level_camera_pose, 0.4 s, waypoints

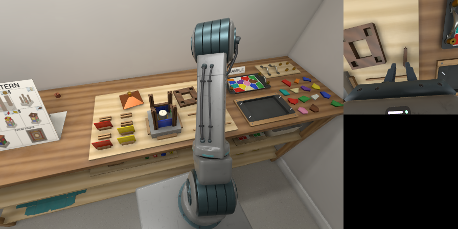R 227 599 640, -1 100 -1, 98 1 20, 26. Camera 682, 0 78 62, 100 0 0
R557650410499600499598501520026

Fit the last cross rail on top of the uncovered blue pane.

R561652412500600500599500511026
